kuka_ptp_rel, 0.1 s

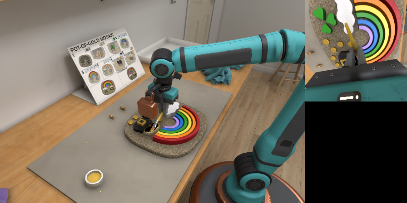R joints -42 -15 119 -6 80 -63, 390 264 99, 3 -11 -99, -96 -27 1, 10. Camera -124 783 645, 61 -55 -57, -65 -76 2

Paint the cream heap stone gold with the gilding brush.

PTP_REL {A1 -0.10, A2 0.16, A3 -0.11, A4 0.00, A5 -0.04, A6 0.10}
GRIP(6.4)
